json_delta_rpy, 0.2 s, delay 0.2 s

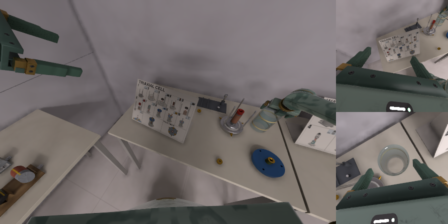R 525 -641 1034, 43 -38 -82, -65 -76 1, 110. L 396 230 1412, 69 -45 -57, -71 -59 -40, 110. Base. Camera 108 -4 1511, 68 -3 -73, -4 -100 0

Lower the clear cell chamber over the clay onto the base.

{"right": {"position": {"x": 6.4, "y": -9.7, "z": -11.0}}}
